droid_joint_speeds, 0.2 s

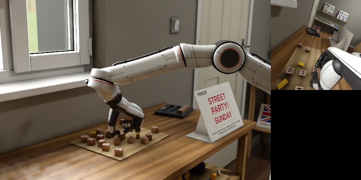R joints -21 54 53 -71 116 108, 733 101 773, 19 -10 -98, -47 -88 0, 6, tips 24 46 155, 26 85 156, 9 61 99, -14 57 89, -30 56 80. Torso joints 349. Base. Camera 179 1162 1218, 42 -88 -21, -90 -43 1

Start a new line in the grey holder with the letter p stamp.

[0.00, -0.05, -0.06, -0.08, 0.14, -0.14, 1.00, 0.001, 0.005, -0.005, 0.000, -0.007, -0.003, 0.000, -0.001, -0.006, 0.000, 0.002, -0.012, -0.001, 0.002, -0.007, 0.000, 0.000, 0.000, 0.00]
